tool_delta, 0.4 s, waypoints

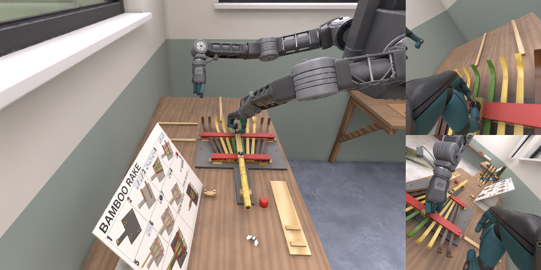R -6 469 1090, 0 100 0, -4 0 -100, 25, tips 16 19 106, 16 75 108, 6 43 74, -10 40 66. L 161 605 983, 0 100 0, 53 0 -85, 8, tips 18 -31 107, 18 -63 108, 6 -44 74, -10 -40 66. Base. Camera 650, 0 54 84, 100 0 0

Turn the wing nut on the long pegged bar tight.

R500500500500500500501t500500500i500500500m500500500r500500500 L501499500500501530499t499499500i500501499m500500500r500500500 B500500500
